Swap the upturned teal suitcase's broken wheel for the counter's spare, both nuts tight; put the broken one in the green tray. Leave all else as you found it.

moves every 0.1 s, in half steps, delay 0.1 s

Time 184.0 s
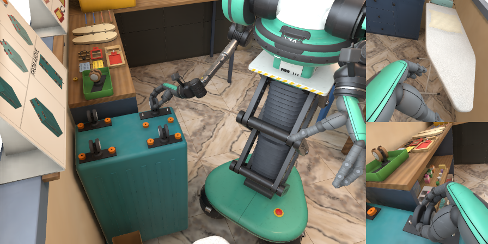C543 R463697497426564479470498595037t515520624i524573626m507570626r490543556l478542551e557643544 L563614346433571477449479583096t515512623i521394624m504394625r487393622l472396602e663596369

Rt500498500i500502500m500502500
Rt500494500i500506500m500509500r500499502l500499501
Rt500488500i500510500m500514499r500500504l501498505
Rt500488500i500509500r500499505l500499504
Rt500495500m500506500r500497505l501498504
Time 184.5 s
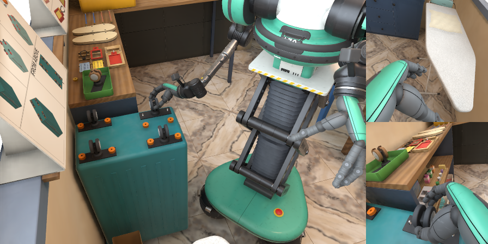C543 R463697497426564479470498595055t515511624i524581626m507582626r490543559l478540553e557643544 L563614346434571477449479583096t515512623i521394624m504394625r487393622l472396602e663596369

Rm500501500r500497504l500499504
Rt500502500r500498503l501499504
R502498500r500500502l500500503
R506492502r500500502
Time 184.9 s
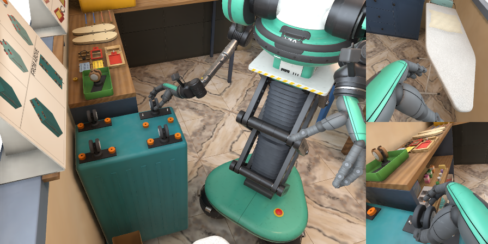C543 R463697497426564479470498595061t515509624i524584626m507585625r490540564l479539558e557643544 L563614346434571477449479583096t515512623i521394624m504394625r487393622l472396602e663596369

R514484503l500500501
R524472507
R530464505502498496500r500501501
R534466497504494490500
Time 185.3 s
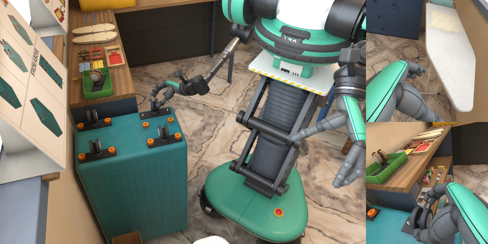C543 R467693497426564479470498595060t515509624i524584626m507585625r490540565l479539559e559641546 L563614346434571477449479583096t515512623i521394624m504394625r487393622l472396602e663596369

R531476487507490482500e503484516
R527490473513484471500e486496509
R522500461518480463500e472510497
R520506455520478457500e465520487
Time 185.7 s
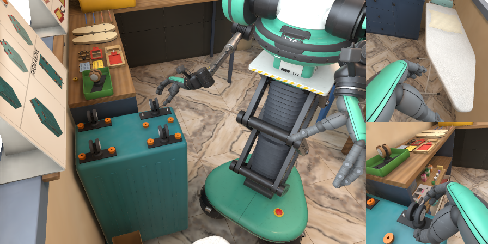C543 R474689494439576478462496592060t515509624i524584626m507585625r490541566l479539560e561638549 L563614346433571477449479584096t515512623i521394624m504394625r487393622l472396602e663596369

R520506455520478457500e461526480
R518506457518480457500e459528476
R516506461516482461500
R513504469511486472500
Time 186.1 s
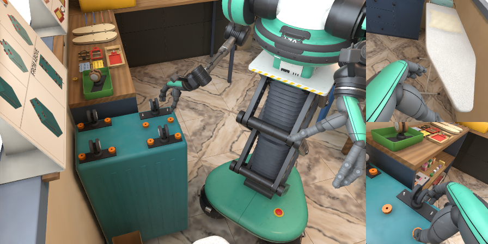C543 R479691485467593482448498585060t515509624i524584626m507585625r490541566l479539560e553643545 L563614346434571477449479583096t515512623i521394624m504394625r487393622l472396602e663596369

R509504482507490482500
R504500492
hold
R500500500
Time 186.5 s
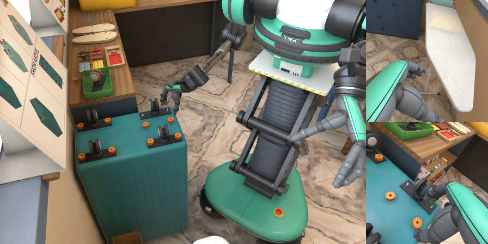C543 R481692482479597485442500582060t515509624i524584626m507585625r490541566l479539560e549646542 L563614346434571477449479583096t515512623i521394624m504394625r487393622l472396602e663596369

hold
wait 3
Rt500497500i499505500m499492498
Rt500490501i496512501m498477487
Rt500483500i494518499m499462465
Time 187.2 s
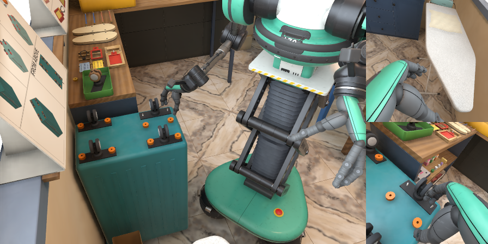C543 R481692482479597485443500582060t515509624i524585626m506583625r490541566l479539560e549646542 L563614346434571477449479583096t515512623i521394624m504394625r487393622l472396602e663596369

Rt500483498i493516497m500468459
Rt500489498m501484468
Rm501496485
Rm501498493
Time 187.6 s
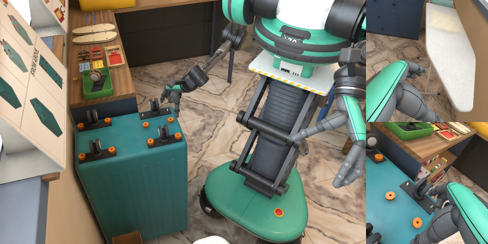C543 R481692482479597485443500582069t515490624i516605624m505544583r490541566l479539560e549646542 L563614346434571477449479583096t515512623i521394624m504394625r487393622l472396602e663596369

Rm500500495
hold
Rm500501498
hold
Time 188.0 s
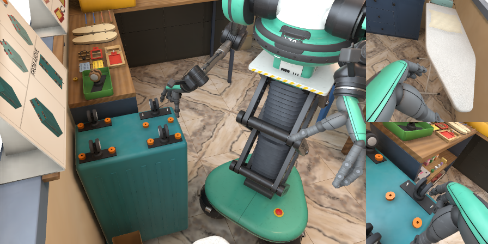C543 R481692482479597485443500582071t515488623i516606623m506544575r490541566l479539560e549646542 L563614346434571477449479583096t515512623i521394624m504394625r487393622l472396602e663596369

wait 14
R500502500t500502501i500492502
R500504500t500507501i500485502
R500508500t500512501i500483501
R500510500t500513501i500487500
R500512500i500488500
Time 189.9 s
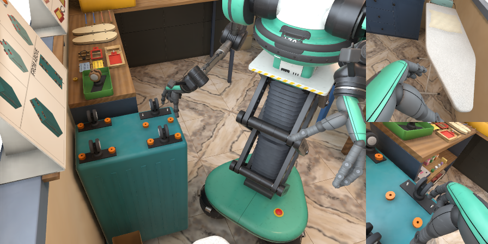C543 R481693482479597485443500582059t515493624i516592625m506544575r490541566l479539560e549646542 L563614346434571477449479583096t515512623i521394624m504394625r487393622l472396602e663596369

R500512502i500487500
R500512502t500503498i500487500
R500512502t500508499i500495500
R500512500t500510500i500496500
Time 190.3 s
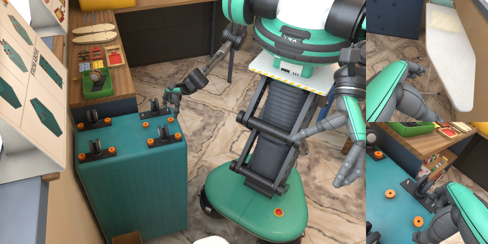C543 R481695482479597485443500582041t515504625i516576625m506544575r490541566l479539560e550646541 L563614346434571477449479583096t515512623i521394624m504394625r487393622l472396602e663596369

R500512500t500511500i500497500
R500510500t500511500
R500510500t500501500
R500512500t501509499i501488498m500500498r500500498l500500499
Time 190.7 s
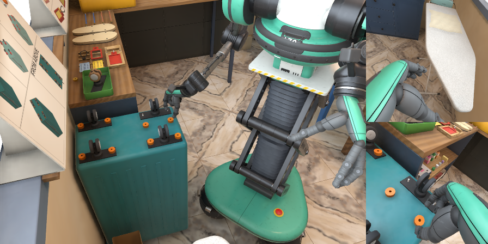C543 R481698482479597485443500582026t515516625i516572625m506544575r490541566l479539560e550646541 L563614346434571477449479583096t515512623i521394624m504394625r487393622l472396602e663596369

R500512500t499503500i499500500m500500499r499500500l501500500
R500512500t500505500
R500512500m500500501r500500501l500500501e494500502
R500512502
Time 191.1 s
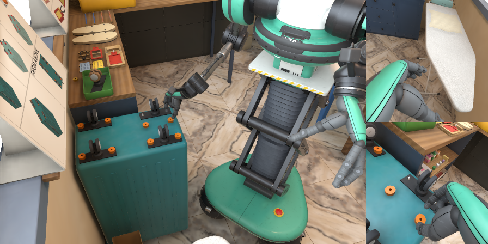C543 R481700482479597485443500582019t515522624i515569625m506544573r490540566l479539559e550646541 L563614346434571477449479583096t515512623i521394624m504394625r487393622l472396602e663596369

R498512502
R500514502
R500516500
R500520500
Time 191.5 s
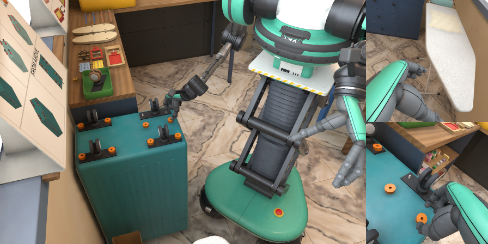C543 R481703482479597485443500582020t515522624i515571625m506544574r490540566l478539560e549646541 L563614346434571477449479583096t515512623i521394624m504394625r487393622l472396602e663596369

R500522500
R500520500
R500516500
hold
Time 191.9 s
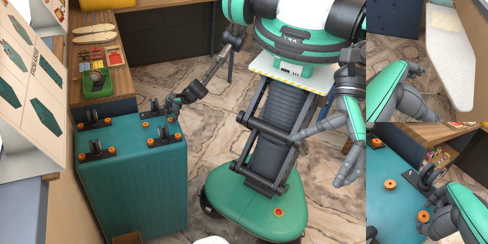C543 R481707482479597485443500582020t515522624i515571625m506544574r490540566l478539560e550647540 L563614346434571477449479583096t515512623i521394624m504394625r487393622l472396602e663596369

hold
hold
R500500498
R502500498t500503500i500498500
Rt500506500i500495500
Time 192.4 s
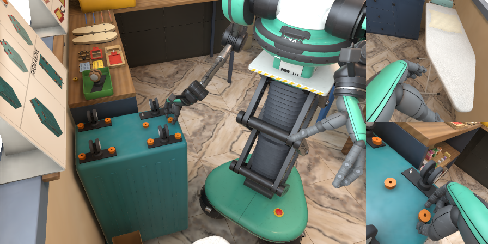C543 R481708482479597485443500582020t515522624i515571625m506544574r490540566l478539560e550647540 L563614346433571477449479584096t515512623i521394624m504394625r487393622l472396602e663596369

hold
Rt500505500i500495500
Rt500504500i500495500
Rt499504500i500495500
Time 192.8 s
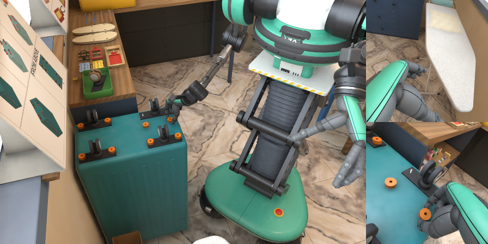C543 R481708482479597485443500582012t515528625i515567625m506544574r490540566l478539560e550647540 L563614346434571477449479583096t515512623i521394624m504394625r487393622l472396602e663596369

Rt500503499i501496499l500500499
Rt500509497i501492497m500500498r500500498l501500498
Rt501514495i502487495m500500497r500500497l501500497
Rm500500497
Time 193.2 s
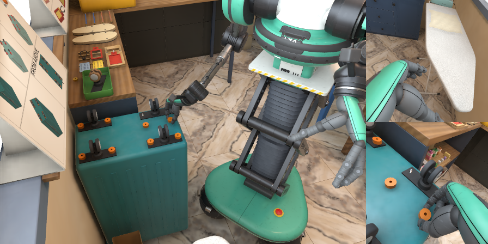C543 R481708482479597485443500582010t515529624i515565625m506544574r490540566l478539559e550647540 L563614346434571477449479583096t515512623i521394624m504394625r487393622l472396602e663596369

R500498500t502514496i502487496m500500497r500500497l501500497
R500492500t502511497i502489497m500500497r500500497
R500486500t502507499i501494499m500500497l501500498
R500480504t501505499i500495499m500500497r500500497l500500498
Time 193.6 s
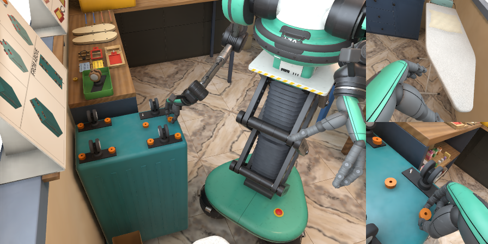C543 R481708482479597485443500582009t515530624i516564625m506544570r490540562l479539556e550647540 L563614346434571477449479583096t515512623i521394624m504394625r487393622l472396602e663596369

R500476510m500500497
R501480532m500500497r500501498l500501499e503480528
R504488552l500501499e510468544
R507494568e520458551
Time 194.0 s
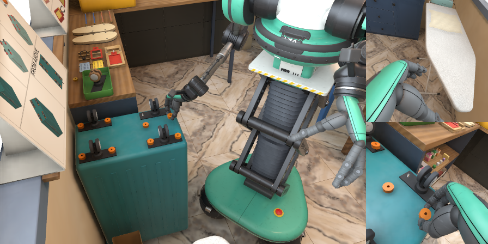C543 R481704484479597485443500582010t515530624i515565625m507544566r490540559l479539554e551645543 L563614345434571477449479583096t515512623i521394624m504394625r487393622l472396602e663596369

R509496572r499501499l500501499e526454549
R507496562e522458539
R506498544
R501498522
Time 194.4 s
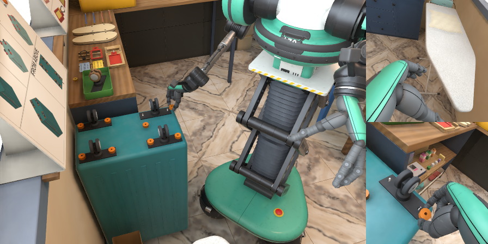C543 R483703498479597485443500582010t515530624i515565625m507544565r490542558l479541553e555637552 L563614346433571477449479584096t515512623i521394624m504394625r487393622l472396602e663596369

R500500508
hold
hold
R496500498
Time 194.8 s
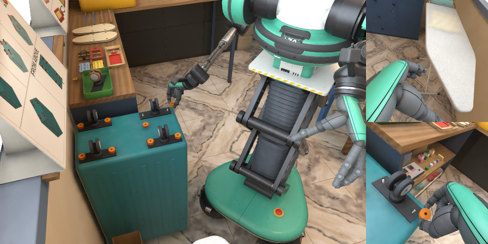C543 R483703501479597485443500582010t515530624i515565625m507544565r490542558l479541552e556634554 L563614346434571477449479583096t515512623i521394624m504394625r487393622l472396602e663596369

R492500496
R484500495
R480502495
R478502493
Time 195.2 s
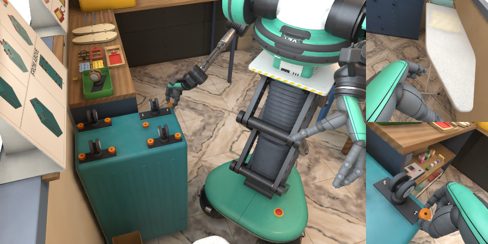C543 R481703500479597485443500582010t515530624i515565625m507544565r490542558l479541552e555635553 L563614346433571477449479583096t515512623i521394624m504394625r487393622l472396602e663596369

R482502493
R488502495
R494502498
R498502500
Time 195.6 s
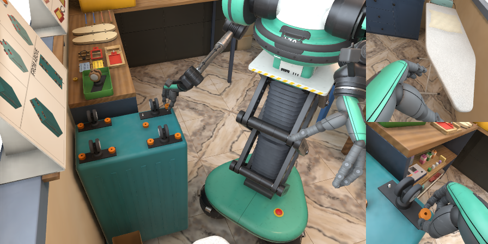C543 R477704499479597485443500582010t515530624i515565625m507544565r490542558l479541552e553638551 L563614346434571477449479583096t515512623i521394624m504394625r487393622l472396602e663596369

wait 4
R500500498
R500502498
R500504500
R500504500
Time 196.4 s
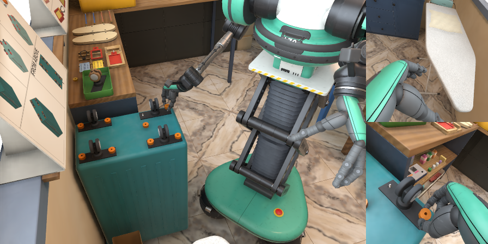C543 R477704499479597485443500582010t515530624i515565625m507544565r490542558l479541552e552638551 L563614346434571477449479583096t515512623i521394624m504394625r487393622l472396602e663596369

R500504500
R500504500
R500504500
R500504500
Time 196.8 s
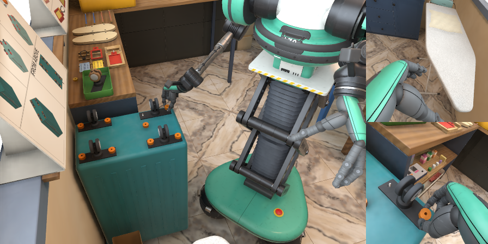C543 R477705499479597485443500582010t515530624i515565625m507544565r490542558l479541552e552638551 L563614346434571477449479583096t515512623i521394624m504394625r487393622l472396602e663596369

R500504500
R500504500
R498504500
R498504500
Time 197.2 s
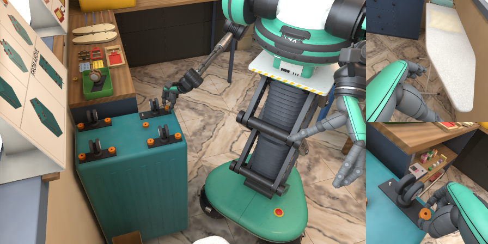C543 R477706499479597485443500582010t515530624i515565625m507544565r490542558l479541552e552639550 L563614346434571477449479583096t515512623i521394624m504394625r487393622l472396602e663596369

R500504500
R500500500t501507498i501493498
Rm500501499r500501499
hold
Rl500501499
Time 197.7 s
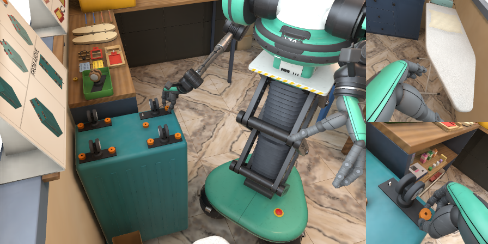C543 R477707499479597485443500582010t515529624i515565625m507545564r490542557l479541552e552639550 L563614346434571477449479584096t515512623i521394624m504394625r487393622l472396602e663596369

Ri501493499
hold
R500500500500510500500
R500500500500538500500
R500500498500566500500t501508498i501492498m500500499r500501499e497558426
R500500496500582500500t502510498i501492498e475558417
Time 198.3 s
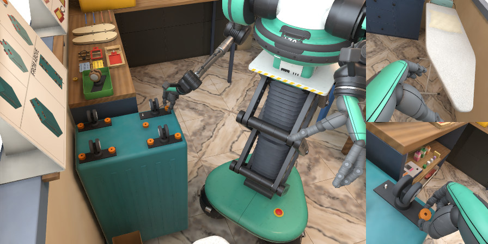C543 R477706499476596488457500590010t514529624i515564625m507545564r490542557l478542552e553642547 L563614346434571477449479583096t515512623i521394624m504394625r487393622l472396602e663596369

R498500496500584500500t503512497i501491497l500500499
R496500496500584500500t503513497i501489497
R498500498500574498500t502508498i501493498e480540409
R498500498502544498500t501502500i500498500l500500501
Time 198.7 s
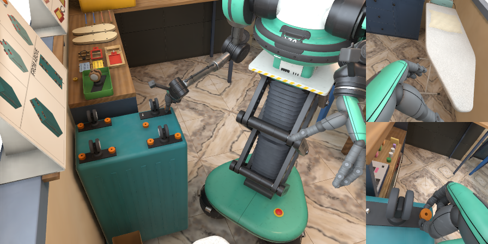C543 R477706499474597503513500599009t514530624i515564625m507545563r490543556l478542551e550653529 L563614346434571477449479583096t515512623i521394624m504394625r487393622l472396602e663596369

R498500500502504500500t500499500i500501500
R498500504500452500500t500498500i500501500
R500500506500412500500t500497500i500501500e515452609
R502500506500394500500t501497500i501502500
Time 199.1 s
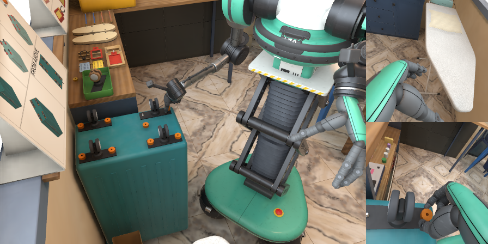C543 R476707499474597501504500600012t514528624i515566625m507545563r490543556l478542552e549654526 L563614345434571477449479584096t515512623i521394624m504394625r487393622l472396602e663596369

R500500506500390500500t500497500i500503500e496408636
R500498506500390498500t500498500
R498498504500390498500i500501500e465378620
R498498504498390500500
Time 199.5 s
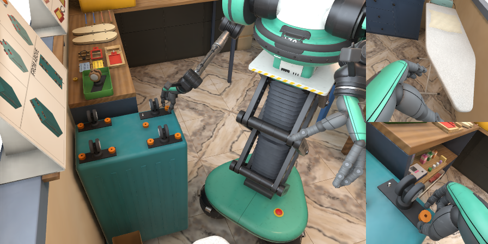C543 R476707499481597484435499576018t514524624i515569625m507545563r490543556l478542552e549637552 L563614346433571477449479584096t515512623i521394624m504394625r487393622l472396602e663596369

R500498502498402500500i500496500m500499511r500497510l501497508e443380574
R502498500498440500500t500501500i500495500
Ri500495500
Ri500495500
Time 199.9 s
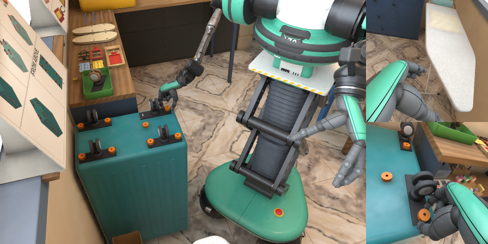C543 R477706499492597476405500532016t515524624i515566626m507543571r490540564l478539558e539616567 L563614346433571477449479584096t515512623i521394624m504394625r487393622l472396602e663596369

Ri500495500
R500500502500502500500i500494500
R500500502500516500500t501503500i501496499
R502500500500560500500t501508498i501492497m500500498r500500498l501500498
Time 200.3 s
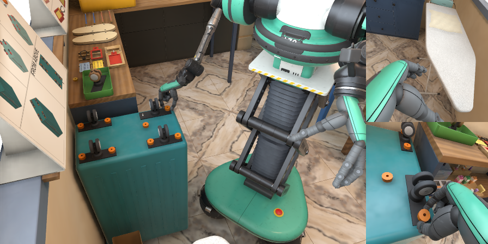C543 R476706499491597476405500532014t515524624i515561626m507544574r490540566l478539560e539616567 L563614346434571477449479583096t515512623i521394624m504394625r487393622l472396602e663596369

R504500498500602500500t501513497i502489495m500500497r500500497e559620423
R504500496500624500500t502515496i502488495l501500497
R504498494500628500500t502515497i502488496m500500497r500500497e530632365
R502498492500628500500m500500497r500500497l501500497
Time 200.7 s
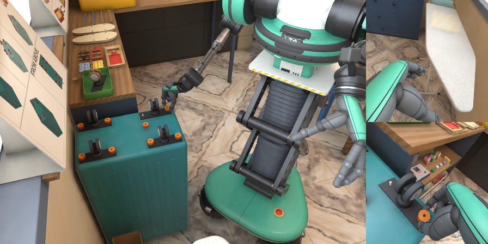C543 R477707500478597486447500585011t514526624i516559625m507544571r490540563l479539557e549635554 L563614346433571477449479583096t515512623i521394624m504394625r487393622l472396602e663596369

R500498492500622500500t503515497m500500497e490592350
R498498494502606500500t505514497i502487496m500500497r500500497l500501498
R494498496502592500500m500500497l500500498e492548360
R494498496500578500500t504509498i502490497e513534339
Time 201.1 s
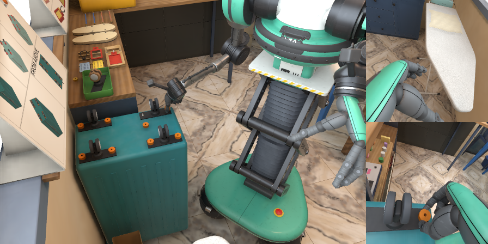C543 R477707499475597506523500597010t512527624i515561625m507544568r490540560l479540554e550654526 L563614346434571477449479583096t515512623i521394624m504394625r487393622l472396602e663596369

R498500496500550500500t502503500i501496499m500500501r500500501l501500500e515516379
R498500498502512500500t501499500i500500499m500500502l500500501
R494498504502454502500t500498500i500500499e505488576
R496500508502404502500t500497500i500500499l500500501e522472645
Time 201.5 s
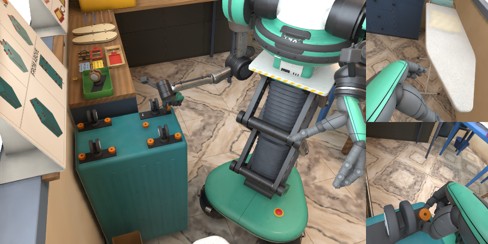C543 R477706499477597512546500589012t512527624i515564626m507544568r490540560l479539554e552658505 L563614345433571477449479583096t515512623i521394624m504394625r487393622l472396602e663596369

R502500508500378500500t500496500i500500499e539450661
R502500506500372498500t500495500i499505500m500500501r500500501l501500501e538430653
R500498504500372500500t501496500i499506500m500499503r500500502l500500502
R498500504500372500500t502498500m499499504r500501503l500500503e489386657
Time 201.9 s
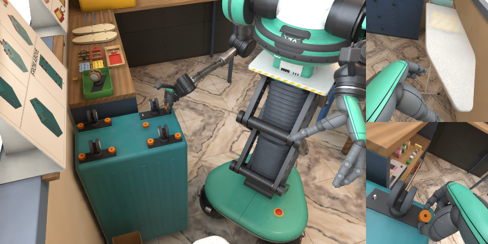C543 R477707499476597492466500594018t512522624i515566625m507544569r490540561l479539555e557649534 L563614346433571477449479584096t515512623i521394624m504394625r487393622l472396602e663596369

R496498502498372500500t502501500r500501503
R494498502498378500500t502504500i500499500m499500503r500500504l500500503e435364621
R496496500498420500500t501505500i500497500
Rt501505500
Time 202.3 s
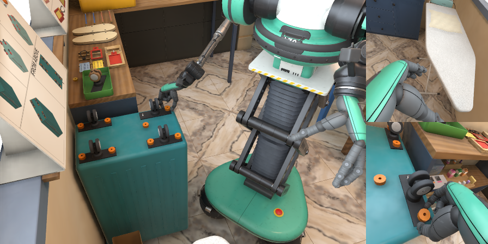C543 R477707499491597477407500537018t515523624i515569625m506543573r490540565l479539559e551626562 L563614346433571477449479584096t515512623i521394624m504394625r487393622l472396602e663596369

Rt500504500i500497500
R500498500t500503500i500497500
Rt500498500i500497500
Ri500496500
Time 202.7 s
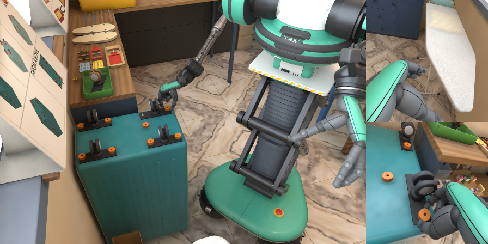C543 R477706499492597476405500531012t515527624i515566625m506543574r490540566l478539559e548621565 L563614345433571477449479583096t515512623i521394624m504394625r487393622l472396602e663596369

Ri500496500
Ri500496500
Ri500498500
Rt500504500i500497499r500500499
Rt501510498i501492497m500500498r500500497l501500498
Rt501514497i502487496m500500497l501500497
